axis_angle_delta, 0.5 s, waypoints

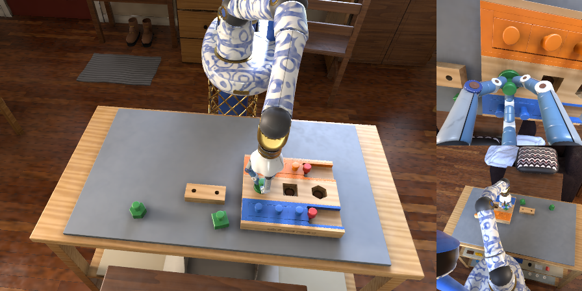R 622 118 73, -1 -1 -100, 37 93 -1, 12, tips 0 -13 145, 12 7 145, -12 7 145. Base. Camera 1152 31 843, -65 -6 -76, -9 100 1

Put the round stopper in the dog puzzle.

position: 0.0 0.0 0.1; rotation: 0.80 -0.56 0.21 0.1; gripper: 1.7; thumb: 0.0 -0.3 0.0; index: 0.2 0.2 0.0; middle: -0.2 0.1 0.0
base: 0.0 0.0 0.0
